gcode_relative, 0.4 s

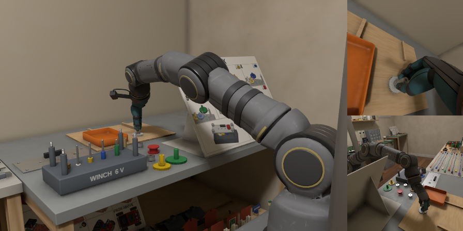R 691 -86 36, 0 0 -100, 79 -61 0, 6, tips 13 31 104, 20 49 105, 5 49 105. Base. Camera -160 508 290, 73 -65 -20, -67 -75 -1

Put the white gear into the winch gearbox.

G91 G1 X-1.3 Y2.5 Z7.6 A0.0 B0.0 C0.0 S0.0
